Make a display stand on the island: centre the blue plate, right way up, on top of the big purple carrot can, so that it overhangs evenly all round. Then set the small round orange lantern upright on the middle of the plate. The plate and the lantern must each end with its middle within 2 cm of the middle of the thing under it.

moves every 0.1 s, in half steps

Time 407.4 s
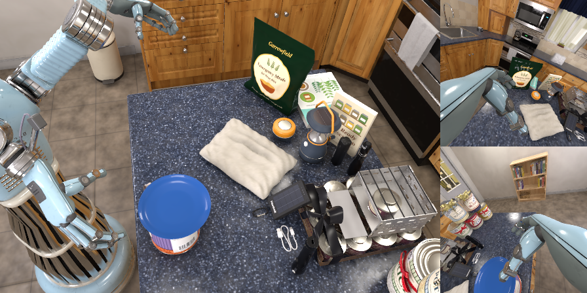C552 R446659336563559550533538414108t516523626i525655627m507655627r489656622l472656603e351650304 L452666495545556430428475435108t516477626i525345627m507345627r489344622l472344603e423621435

hold
R510506506500496498500 L512508497e496498493
R526518517497492497500 L531522493502498498500e500504482
R540530522495490497500 L555538488505496497500e513524468
R547536526495488497500 L572552484507494496500
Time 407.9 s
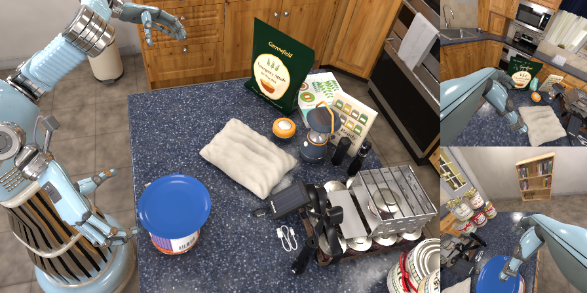C552 R451663339562559552538536415108t516523626i525655627m507655627r489656622l472656603e355652305 L459670494546556431429477433108t516477626i525345627m507345627r489344622l472344603e424623431

R547536526495486495500 L582556481507494496500
R545532527495486495500 L582558481505492497500
R545534527497488495500 L580558482505492497500
R547534526497488495500 L582558481507494496500
R547534526495488495500 L584558481507494496500
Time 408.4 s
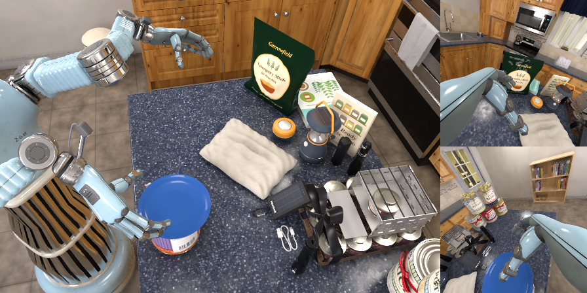C552 R464672346557559557550530419108t516523626i525655627m507655627r489656622l472656603e362659308 L482686489552558437432484429108t516477626i525345627m507345627r489344622l472344603e431638421

R545534529495486495500 L584558481507492494500
R545534527497486495500 L582558481507492494500e513560466
R547534526497488495500 L582558481507492496500e510556473
R547534526494488493500 L582558481507492496500
R545534529494488493500 L581560480507494494500
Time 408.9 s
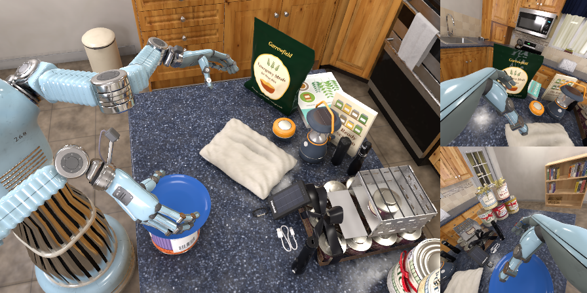C552 R478683355551559562563523426108t516523626i525655627m507655627r489656622l472656603e370665312 L507704484558560445436492423108t516477626i525345627m507345627r489344622l472344603e435654413

R545534527495488495500 L583560479507494494500
R545534527495486495500 L584558481507492496500
R547534526497486495500 L582558481507492496500
R547534526497488495500 L581558480507494494500e510562506
R540528524495490495500 L584558481507494494500
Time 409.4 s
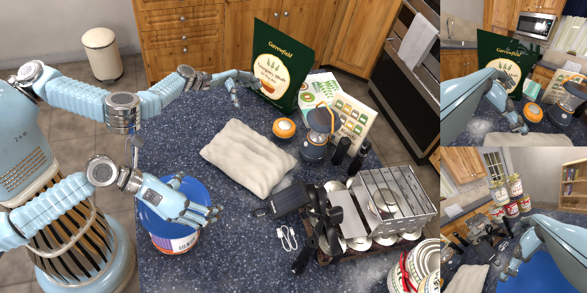C552 R491693363546560566573517434108t516523626i525655627m507655627r489656622l472656603e377672319 L530720479563561452440499420108t516477626i525345627m507345627r489344622l472344603e438672412

R531522520497492497500 L584558481507492496500
R519512510500496498500 L578554482505492497500
R507506503500498498500 L568548483505494495500
L555538488505496495500
L539528491
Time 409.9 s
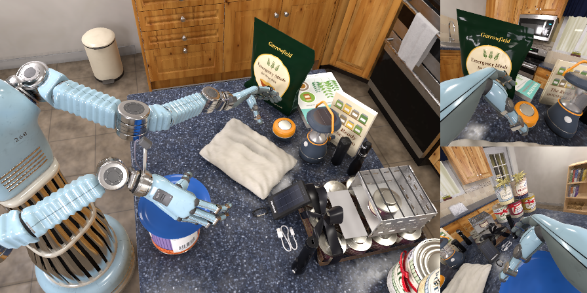C552 R495696365544560566575515436108t516523626i525655627m507655627r489656622l472656603e380674322 L548733476567561458444504417108t516477626i525345627m507345627r489344622l472344603e440688419

L523514495502498498500
hold
L502498498
hold
Lt500499500i500501500m500501500r500501500l500501501
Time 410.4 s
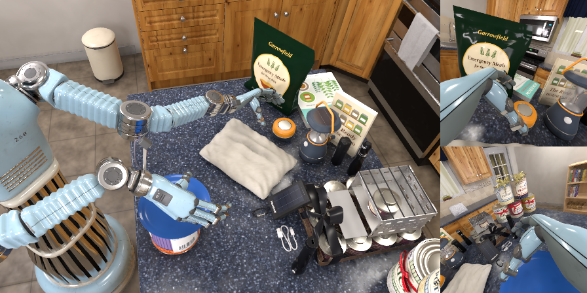C552 R495695365545560566575515436108t516523626i525655627m507655627r489656622l472656603e380674322 L551735475568561459445505417108t516477626i525345627m507345627r489344622l472344603e440690421

R496508501 L510510498500502500500t500498500i500502500r500504500l500502502
R490524502 L526526496500504498500t500491502i500507503m500504501r500504500
R488534503 L538540494499506496500t500497501i500502501m500502501r500503500
R489534505 L543546492499506496500t500491502i500507502m500504501
R489530505 L537546492498504498500t500501499i500500498m500502499
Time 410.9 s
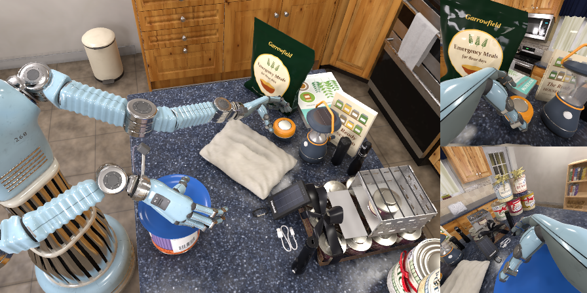C552 R492703366545560566575515436108t516523626i525655627m507655627r489656622l472656603e379678321 L560744473567560456442506419103t516469628i525352629m506349628r489348622l472346605e442698431

R489524505 L529542491498502498500
R492516502 L521538491500502498500
R496506501 L514534491
L507522494
L502508498
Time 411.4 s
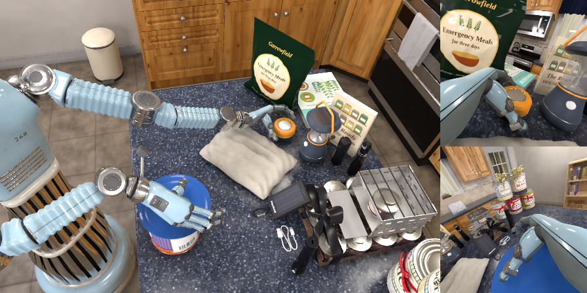C552 R491706366545560566575515436108t516523626i525655627m507655627r489656622l472656603e378680320 L564753472567559455441506419106t516472627i525350627m506350627r489348622l472346605e441706448

hold
hold
Li500501500m500502500r500501500
R495498505 Lt500497502i500505500m500505500r500505500l500504501
R489500507 Li500505500m500505500
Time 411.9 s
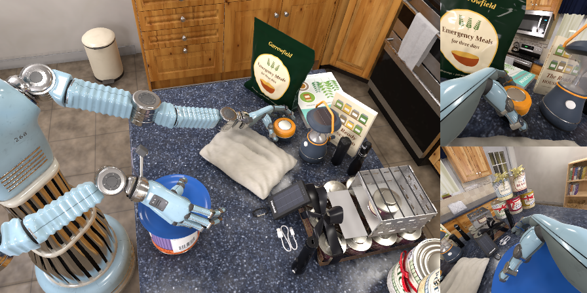C552 R491705367544560567575515436108t516523626i525655627m507655627r489656622l472656603e378680320 L564753471567559455441506420104t516472627i525351627m506352627r489350622l472348606e441706449

R485500507 Lt500497500i500505500m500505500r500505500l500505500
R486500509 Lt500496500i500505500m500505500r500505500l500504500
R486500509 Lt500494498i500505500m500505500r500505500l500505500
R488500509 Lt500496499i500505500m500505500r500505500l500505500
R488500509 Lt500496498i500506500m500500501r500505500l500504500
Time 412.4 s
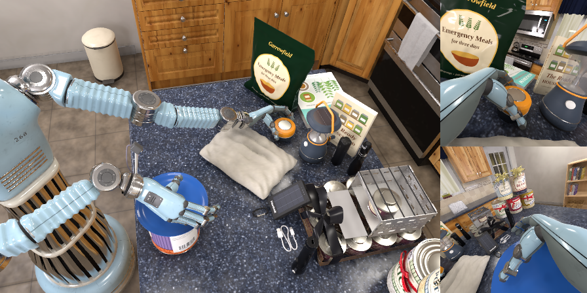C552 R487705369545560566575515436108t516523626i525655627m507655627r489656622l473657602e377681319 L564753471567559455441506420092t516467627i525359627m506359627r489359622l472357607e441706449

R488500509 Lt500501500i500501500m500501500r500507500l500506500
R491500506 Lt500497502i500504501m500503500r500505500
R498498500l499498502 Lt500492503i499507502m500506500r500502500
R510490492 Lt500489503i499509502r500502500
R521478485
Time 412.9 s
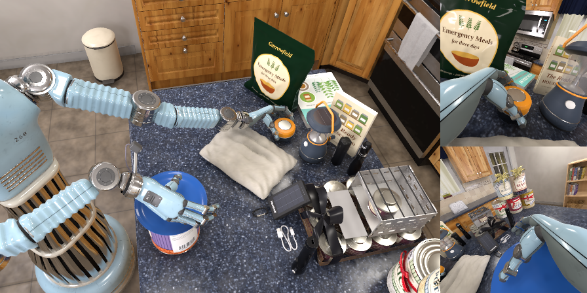C552 R487705369544560566575515436108t516523626i525655627m507655627r489656622l472656603e377680319 L564753471567559455441506420088t516464629i525360628m506360627r489363622l472363607e441706449

R521452485 Lt500492500m500505500r500503501
R508430490l500501500 L500496500i500508501
R474428496500500498500 L498480500
R442440497497498495500 L498462500i500508501r500502500
R419462494496494493500 L496444499
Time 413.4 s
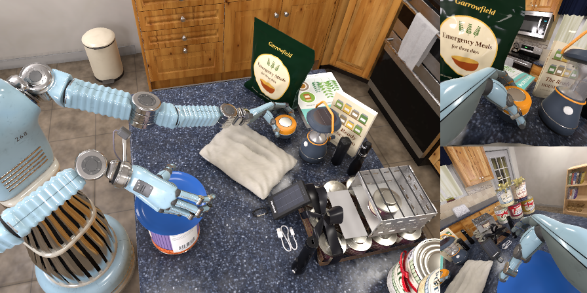C552 R482688367545560566576512437108t516523626i525655627m507655627r489656622l472655604e375672316 L564748472567559455441506420089t516466628i525360628m506360627r489364623l472363607e442703443

R406484492498492492500 L492436502
R402494493498492492500 L489436505
R400496494496494493500 L487440507
R401496496496494493500 L489452505
R403498495498492492500 L493468504
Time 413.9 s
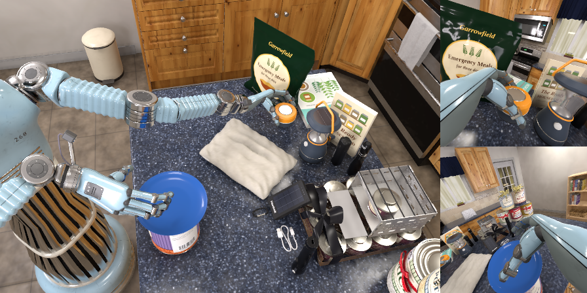C552 R456686365546558567580504441108t516523626i525655627m507655627r489656622l472655604e358672302 L562733473567559455441506420089t516466628i525360628m506359627r489363622l472363607e444690432

R413498495499492494500 L497484503
R425498496497494497500
R442498499497494497500
R461500499
R479500499
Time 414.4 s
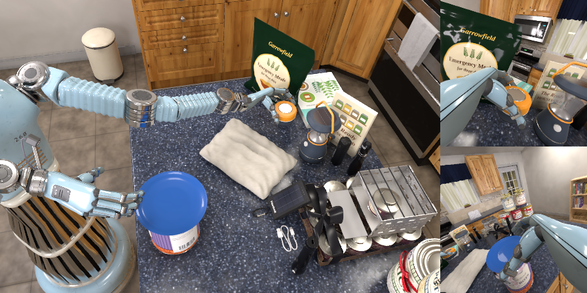C552 R440686364546558568583500444108t516523626i525655627m507655627r489656622l472655604e343673295 L562732473567559455441506420089t516466628i525360628m506359627r489363622l472363607e444688432

L500498500
hold
hold
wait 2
R498498500 L498496500
Le500490500
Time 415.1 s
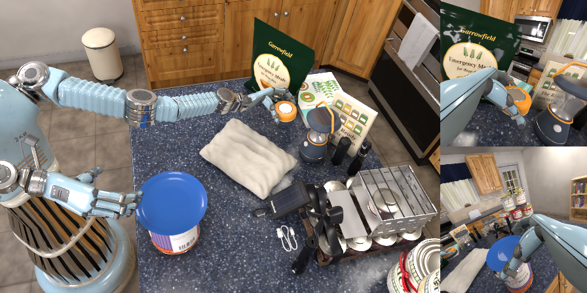C552 R440686364545558568583500444108t516523626i525655627m507655627r489656622l472655604e343673295 L562732473567559455441506420089t516466628i525360628m506359627r489363622l472363607e444688432

L498496498
Lt502490502i499508501r500502500
R498500498
hold
hold
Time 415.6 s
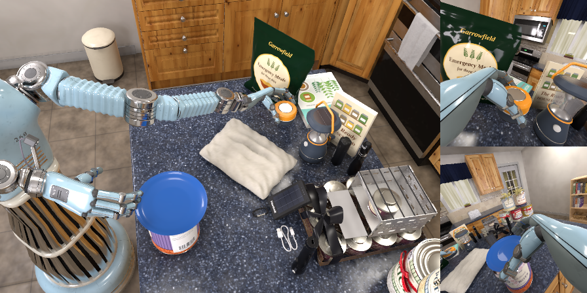C552 R439686364545558568583500444108t516523626i525655627m507655627r489656622l472655604e342672295 L562732473567559455441506420088t517464628i524359628m506359627r488363622l472363607e444687432

Le497518497
Le494530493
Lt499492501e492534492
Le493536495
Le494536499
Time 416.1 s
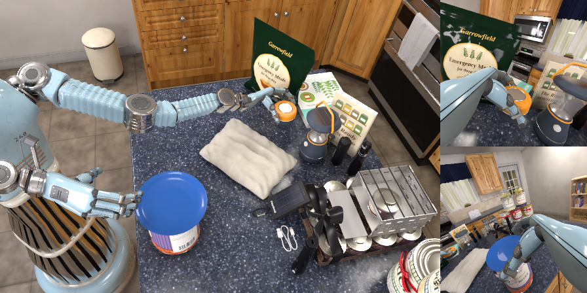C552 R439686364545558568583500444108t516523626i525655627m507655627r489656622l472655604e342672295 L561732473567559455441506420088t517464628i524360628m506359627r488363622l472363607e442694430

Le492538502
Le491540504
Le490542508
Le489542513
Le487542517
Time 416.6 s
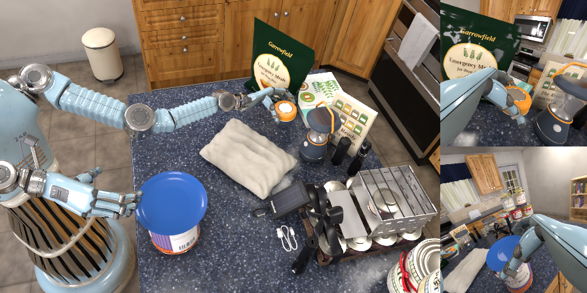C552 R439686364545558568583500444108t516523626i525655627m507655627r489656622l472655604e342672295 L562731473567559455441506420088t516464628i524360628m506359627r488363622l472363607e440705432

Le489542523
Le488540527
Le489538533
Le490534537
Le488532540
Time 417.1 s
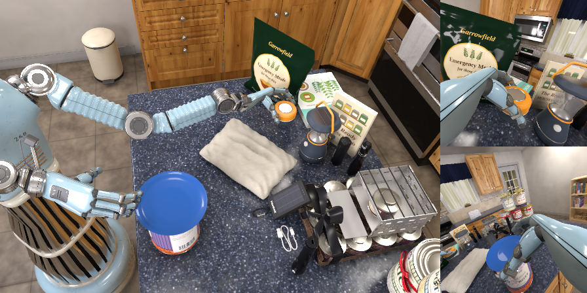C552 R439686364545558568583500444108t516523626i525655627m507655627r489656622l472655604e342672295 L562732473567559455441506419088t516464628i524360628m506359627r488363622l472363607e437715440

Le489528543
Le490522547
Le493516549
Le493512551
Le493506551
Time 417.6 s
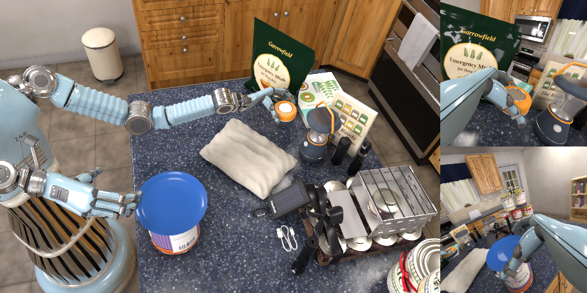C552 R439686364545558568583500444108t516523626i525655627m507655627r489656622l472655604e342672295 L562731473567559455441506419088t516464628i524360628m506359627r488363622l472363607e434720452

R497498497 L498496498e493504549
R491498479500504498500 L487482487500506500500e488514536
R482498457500506498500 L473464471500514500500
R476498440500508500500 L459442456500520498500
R472498432500510500500 L448432444500524500500
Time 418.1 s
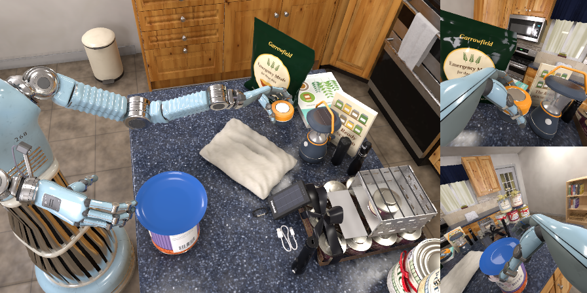C552 R437685356548558566581500441108t516523626i525655627m507655627r489656622l472655604e334672293 L556725467563559450435506424088t516464628i524360628m506359627r488363622l472363607e430725461

R474498430500510500500 L446432441500526500500
R474498430500508500500e427482494 L445436439500528500500e490512510
R474498430500510500500e428480498 L443440437500532500500e485510526
R474498430500510500500 L440444434500534498500e487506532
R474498432500510500500 L440452434500536498500
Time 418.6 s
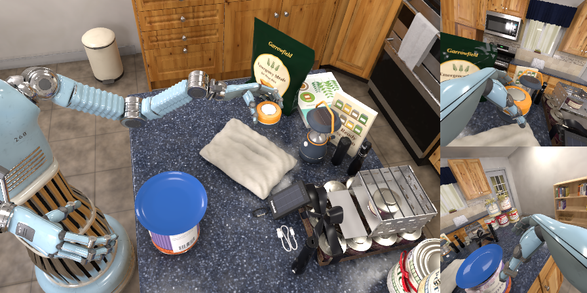C552 R430685336554557562575500434108t516523626i525655627m507655627r489656622l472655604e314668291 L540709448548559435417506444088t516464628i524360628m506359627r488363622l472363607e425730466

R474498430500510500500 L440454434500538500500e493496530
R474500432500510500500 L439460432500538500500e495494532
R478498437500510500500 L442464433500538500500e497494523
R483498451500508500500 L442468433500538500500e499496513
R488498464500506500500 L442470433500538498500e502494508
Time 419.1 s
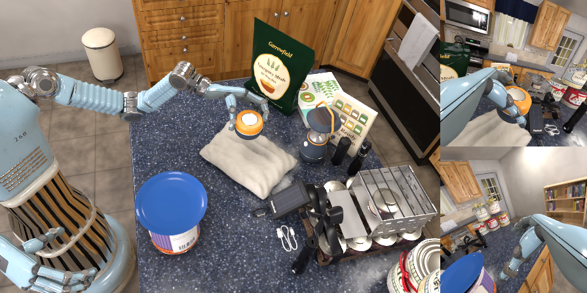C552 R424685319559557557569500428108t516523626i525655627m507655627r489656622l472655604e300664294 L523700429522559423403505476088t516464628i524360628m506359627r488363622l472363607e424729472

R492500481 L444470433500538498500t499492501
L444470433498538500500
L441470431498538500500
L439474430500536498500
L438478426500536498500
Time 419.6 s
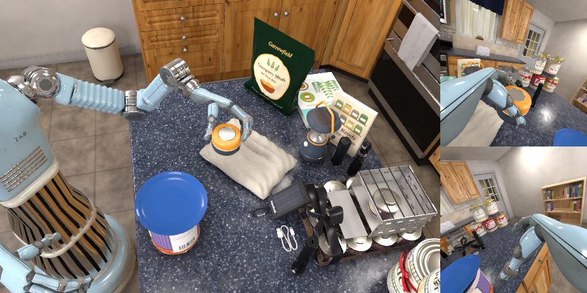C552 R423685316560557556568500427108t516523626i525655627m507655627r489656622l472655604e298663294 L505694409495559420401505511088t515464628i524360628m506359627r488363622l472363607e426727472

L437482422498536498500
L435490420498534498500
L435494420500530498500
L435500422500528500500
L433508423498526500500
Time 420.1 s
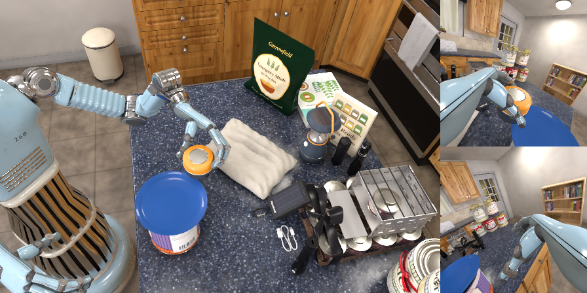C552 R423685316560557556568500427108t516523626i525655627m507655627r489656622l472655604e298663294 L486692387471559425408505540088t515464628i524360628m506359627r488363622l472363607e427728465

L435512422498526500500
L438516424500524500500
L449528438500518500500
L462540457498514500500e477530479
L481544480e473532490
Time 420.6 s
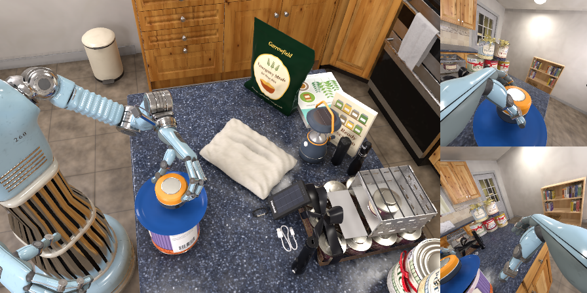C552 R423685316560557556568500427108t516523626i525655627m507655627r489656622l472655604e298663294 L470700369457559432418505557088t515464628i524360628m506359627r488363622l472363607e424733457

L495542495500502500500e476526501
L500532502
L500518502
L500508502
hold
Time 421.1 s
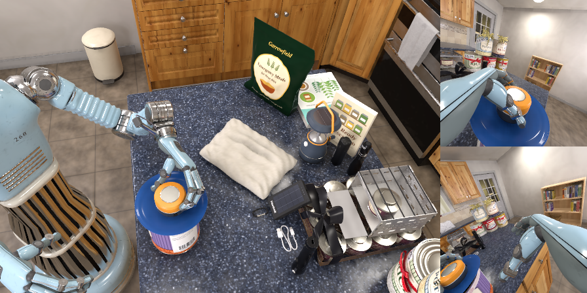C552 R423685316560557556568500427108t516523626i525655627m507655627r489656622l472655604e298663294 L470707369456559432418506558088t515464628i524360628m506359627r488363622l472363607e420737458

L500502500
hold
hold
hold
R502500500 Lt501491501i500508500m500506501
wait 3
Lt500496501i500504501m500503501r500501500
Lt499500500i500501500m500501500r500501500
Lt500501501i500498500m500498500r500498500l500498500
Lt500502499i500496500m500496500r500496500l500496500
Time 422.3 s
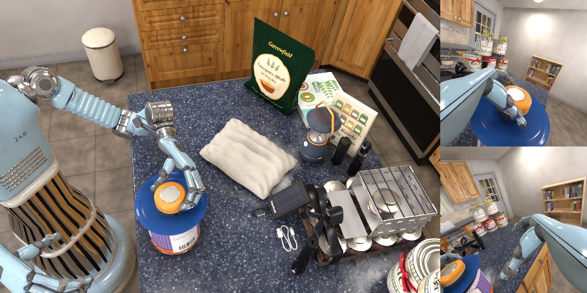C552 R423685316560557556568500427108t516523626i525655627m507655627r489656622l472655604e299663294 L470707369456559432418505558092t516466629i525357627m506357627r488362622l472361607e420737458

Lt500510498i500487500m500487500r500483500l500489500
Lt500514497i500487500m500487500r500486500l499480493
Lm500491500l500488496
Lt500504499i500498500m500498500r500495500l500496499
Ll501501502
